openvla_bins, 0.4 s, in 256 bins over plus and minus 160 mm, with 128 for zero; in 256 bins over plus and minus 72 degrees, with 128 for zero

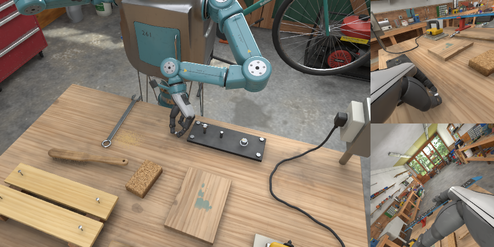R -227 -354 692, 77 55 -33, -64 63 -44, 96, tips 15 -12 123, 21 106 124, 4 106 125. L -30 31 964, -32 87 38, -81 -46 36, 5, tips 15 -33 124, 16 -59 125, 6 -45 63. Camera 1609, 0 -68 -74

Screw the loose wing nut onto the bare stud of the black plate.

128 128 128 128 128 128 255 128 128 128 128 128 128 128 128 128 126 128 122 153 143 116 0 128 129 129 128 127 128 128 129 131
